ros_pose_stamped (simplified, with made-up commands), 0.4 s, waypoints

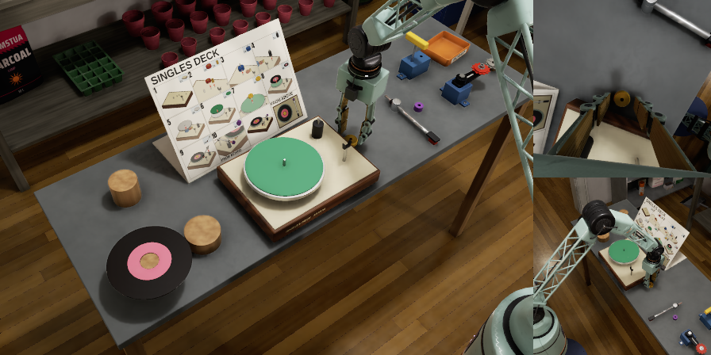R 787 -95 49, 0 0 -100, -96 -26 0, 60. Camera 0 806 1207, 52 -38 -76, -58 -81 1
pose: {position: {x: 0.7870, y: -0.0952, z: 0.0492}, orientation: {x: 0.794, y: -0.607, z: 0.000, w: 0.001}}
gripper: {position: 0.0602}

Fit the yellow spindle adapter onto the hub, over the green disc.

pose: {position: {x: 0.7868, y: -0.0947, z: 0.0268}, orientation: {x: 0.794, y: -0.607, z: 0.001, w: 0.001}}
